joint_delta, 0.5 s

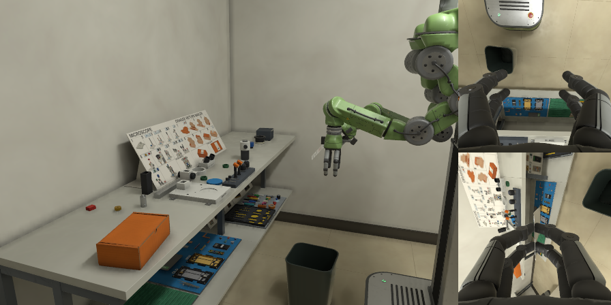R joints -15 -34 18 129 155 72 -14, 455 -117 189, 77 13 -62, -61 -10 -78, 0, tips 19 -5 145, 18 5 145, -18 5 145, -18 -5 145. L joints -5 -40 78 72 125 141 41, 399 165 147, 0 0 -100, 0 100 0, 90, tips 18 53 147, 18 -53 146, -18 -53 147, -18 53 146. Torso joints 744. Base. Camera 255 1643 596, 36 -90 -25, -93 -37 -2

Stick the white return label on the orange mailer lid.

R499501500499499501501500t500522487i500473484m500473483r500532478 L501501500499500500500499t500500500i500500500m500500500r500500500 B552567500
